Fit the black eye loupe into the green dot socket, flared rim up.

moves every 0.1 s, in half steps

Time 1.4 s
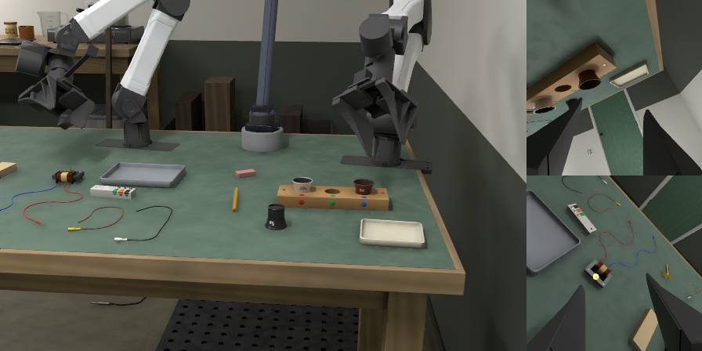C518 R399575574512554417435441452075 L556579534475560424570456443075

R500500500500500500487
R509500494499496504500
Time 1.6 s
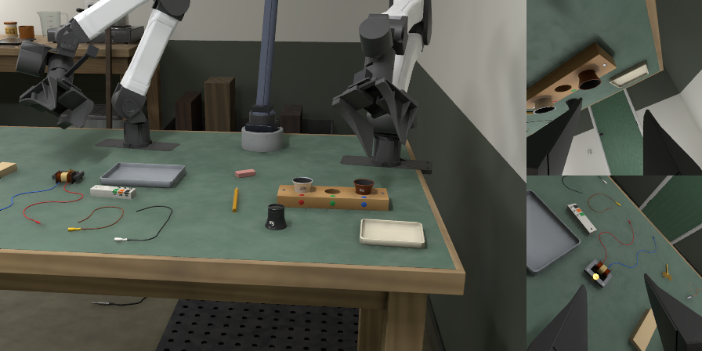C518 R399575574512554417435441452063 L556579534475560424570456443075

R523502484496488511500
R540504475494482521500
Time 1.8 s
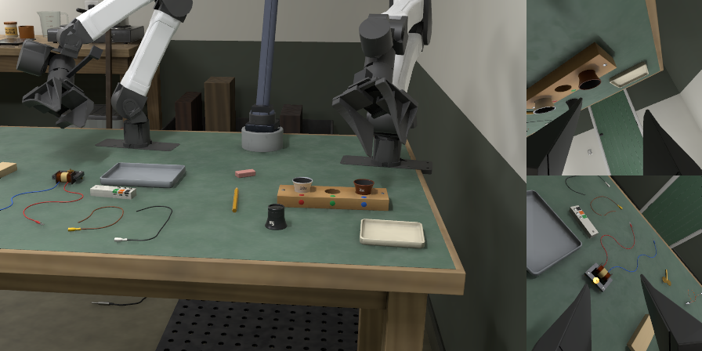C518 R402575572514554417440437450062 L556579534475560424570456443075

R551506467491476527500
R559506461490472531500
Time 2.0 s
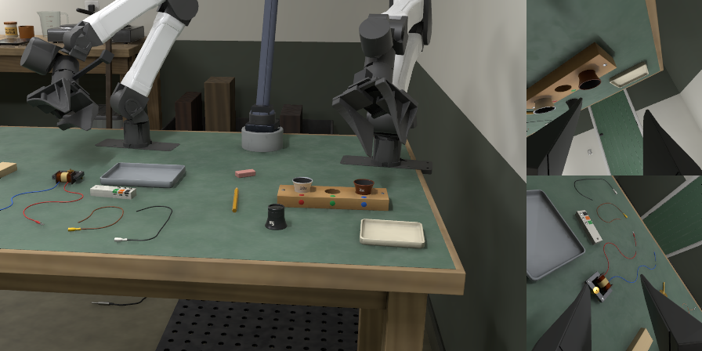C518 R407576569516552416451431447062 L556579534475560424570456443075

R563506459490470531500
R563506459490470533500
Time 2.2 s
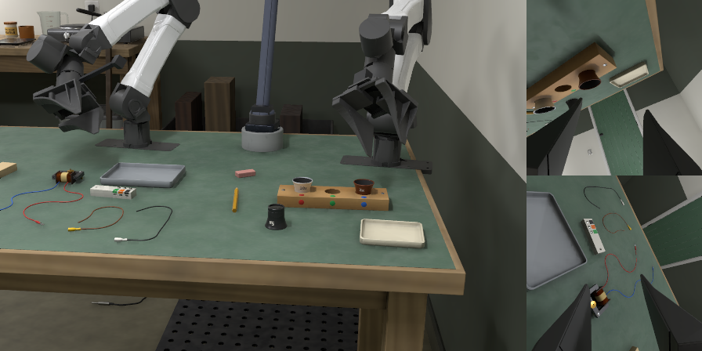C518 R413576565519552417464425445062 L556579534475560424570456443075

R563506459490472531500
R561506459490472533500
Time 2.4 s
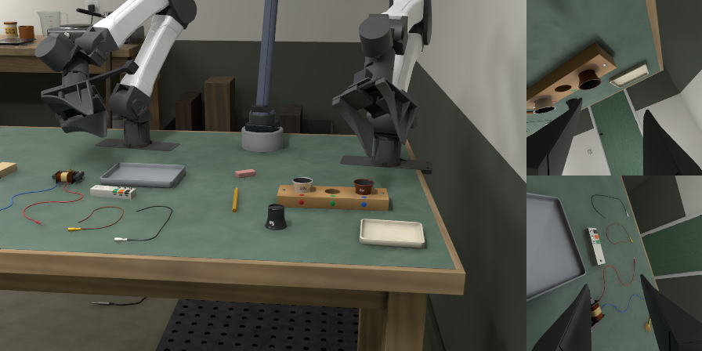C518 R419577561522551417477420445062 L556579534475560424570456443075

R561506459490472531500
R561506459490472531500
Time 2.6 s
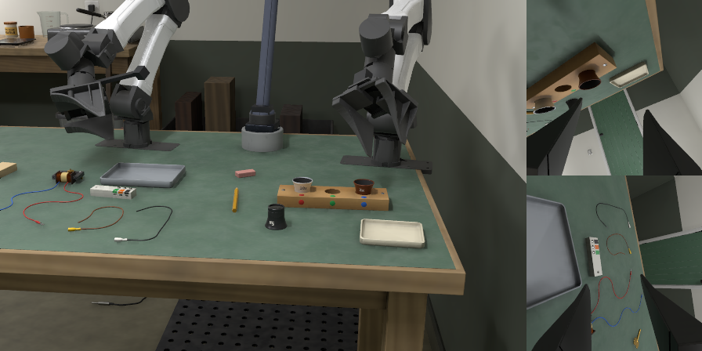C518 R425577557525551417491416446062 L556579534475560424570456443075

R563508459490470533500
R561508459490470533500
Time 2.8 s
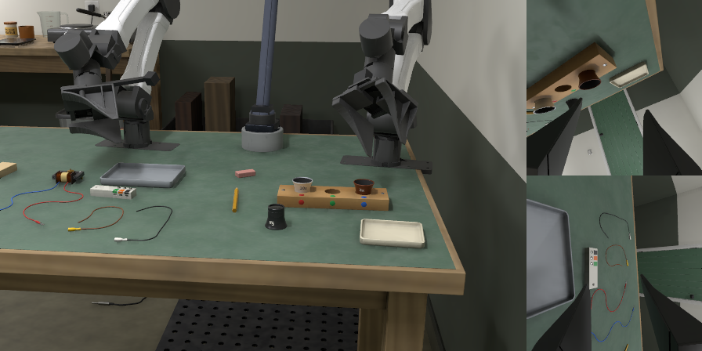C518 R429578555527551418501415448062 L556579534475560424570456443075

R561508459490470533500
R561508461490472533500
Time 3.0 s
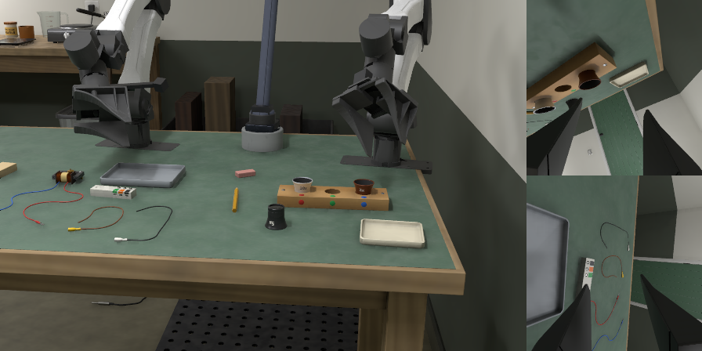C518 R436579550530551420518414452062 L556579534475560424570456443075

R561508461490472533500
R561508459490470533500
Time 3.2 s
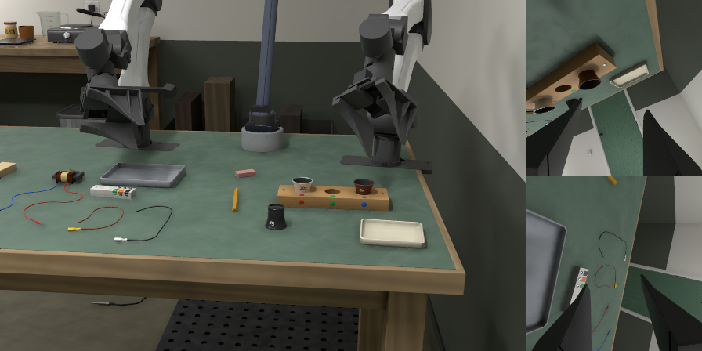C518 R441579547532552420528415456062 L556579534475560424570456443075

R561508459490470533500
R561508459490470533500
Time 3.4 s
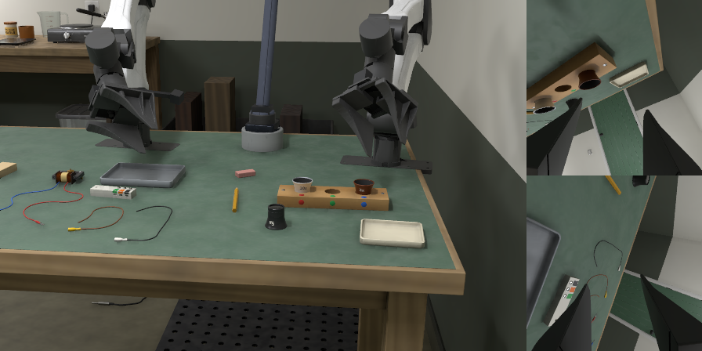C518 R448580542534553423544418463062 L556579534475560424570456443075

R563508459490470533500
R563508459490470533500
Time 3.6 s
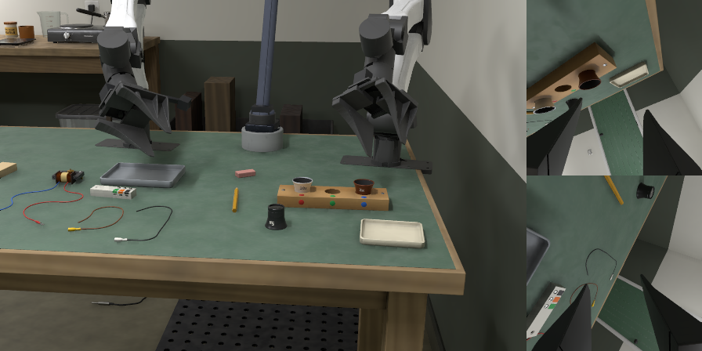C518 R453581539536554424556422471062 L556579534475560424570456443075

R563508461490470533500
R561506461490470533500
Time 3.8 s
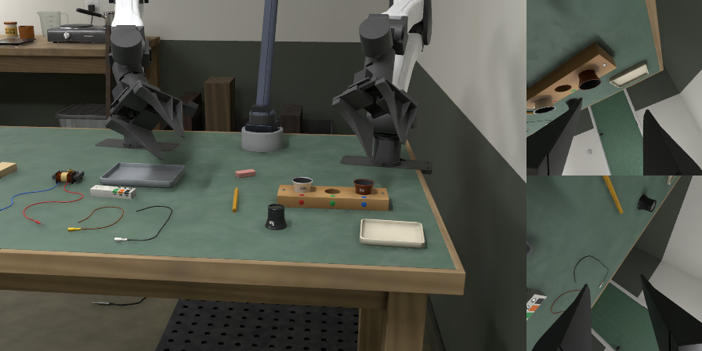C518 R458581536537555426564426477062 L556579534475560424570456443075

R561508461490470531500
R561508459490470531500
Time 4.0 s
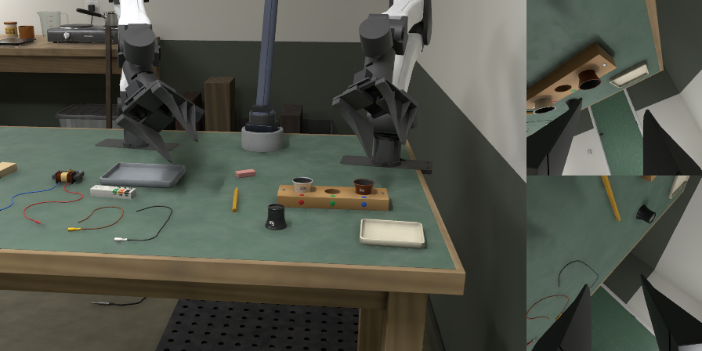C518 R465582531539557428575434489062 L556579534475560424570456443075

R563510459490470533500
R563510461490470533500
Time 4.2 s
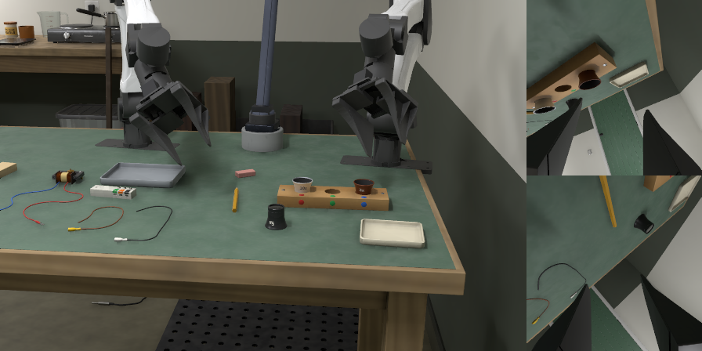C518 R471583527540559430582442498062 L556579534475560424570456443075

R561510461490470533500
R560510463490470533500
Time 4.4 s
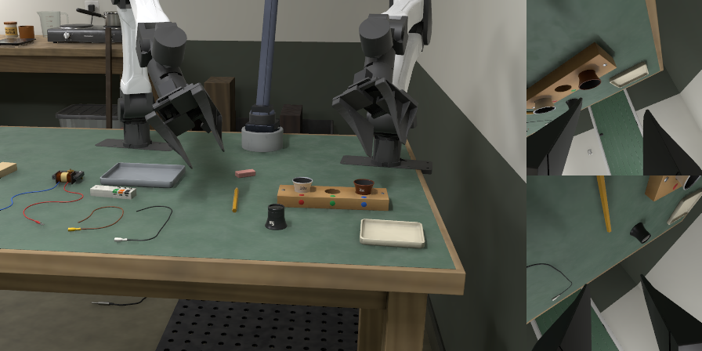C518 R476583523541561432587451508062 L556579534475560424570456443075

R563510461492470533500
R563512461492470533500
